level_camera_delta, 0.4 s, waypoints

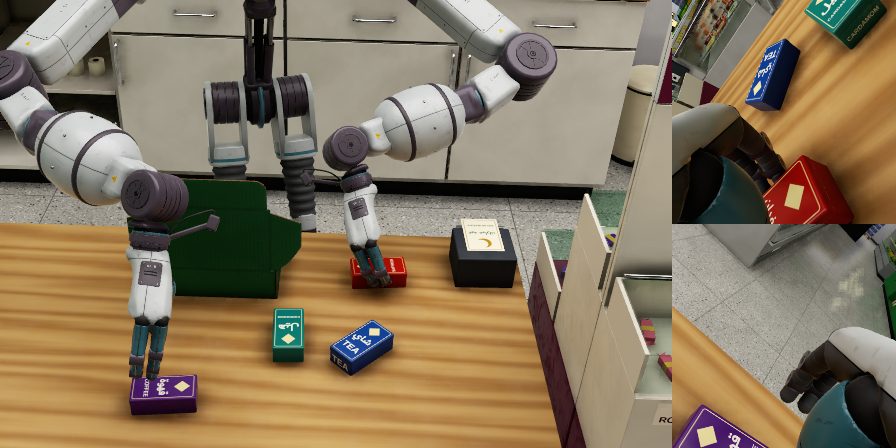R -281 1023 1089, -16 99 0, 5 1 -100, 85, tips 22 5 154, 30 110 155, 6 111 155. L 108 1119 1437, 34 94 3, -9 0 100, 53, tips 21 -21 153, 30 -94 155, 6 -95 154. Base. Camera 1152, 1 58 82, 100 -2 0

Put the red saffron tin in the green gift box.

R497504498499499499499i500500500m500500500 L481408521500521500486t502482497i500511499m500506499 B500500500
